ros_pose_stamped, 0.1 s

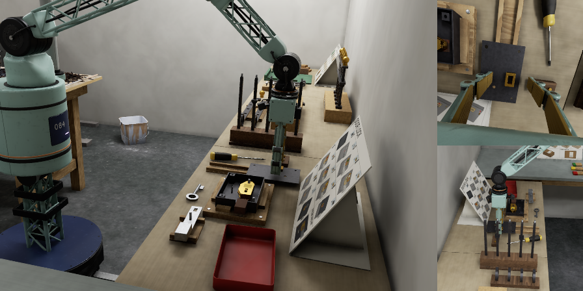R 1004 -18 808, 0 0 -100, 0 100 0, 102. Base. Camera 1087 -1349 1362, -20 91 -35, 97 23 4
pose: {position: {x: 1.0044, y: -0.0185, z: 0.8085}, orientation: {x: 0.001, y: -1.000, z: -0.002, w: 0.001}}
gripper: {position: 0.1024}
base: {forward: 0.0000, left: 0.0000, turn_left: 0.000}

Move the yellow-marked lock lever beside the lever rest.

pose: {position: {x: 1.0044, y: -0.0184, z: 0.8094}, orientation: {x: 0.001, y: -1.000, z: -0.003, w: 0.000}}
gripper: {position: 0.1025}
